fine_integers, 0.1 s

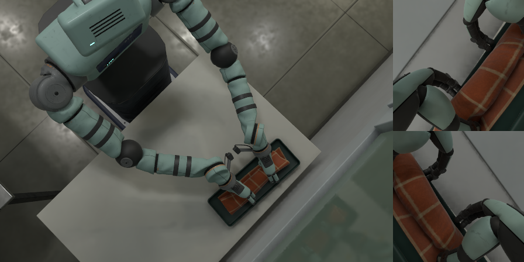R 739 -33 27, 31 -3 -95, 94 13 30, 54, tips 13 5 105, 18 72 105, 3 72 105. L 748 84 27, 31 -2 -95, -91 28 -30, 55, tips 13 -4 104, 18 -71 105, 3 -71 105. Base. Camera 579 -125 1451, -9 9 -99, 72 70 0
73909,-3314,2704,18977,21650,2691,5414,1253,495,10463,1813,7168,10526,325,7171,10529,74770,8400,2715,-17301,23109,-2975,5452,1291,-406,10399,1801,-7111,10505,317,-7125,10535,0,0,0

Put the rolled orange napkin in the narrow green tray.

73877,-3340,3089,18967,21639,2712,5577,1270,269,10361,1812,7223,10492,330,7208,10528,74805,8414,2999,-17287,23101,-2999,5623,1191,-306,10399,1796,-7118,10502,322,-7104,10492,-2,4,0
